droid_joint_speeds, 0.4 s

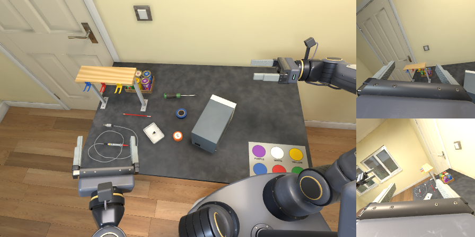R joints 5 5 -12 114 77 69 83, 456 -148 486, 47 88 -7, 78 -45 -44, 110. L joints -1 -49 -19 124 33 29 90, 317 351 585, 99 -13 -7, -15 -90 -41, 110. Torso joints 582. Base. Camera 76 210 1036, 47 -8 -88, -32 -95 -8

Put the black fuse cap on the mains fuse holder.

[0.00, -0.01, 0.00, 0.01, 0.00, 0.00, 0.00, 0.00, 0.00, -0.01, 0.00, 0.00, 0.00, 0.01, 0.00, 0.00, 0.000, 0.239, -0.008, 0.263]
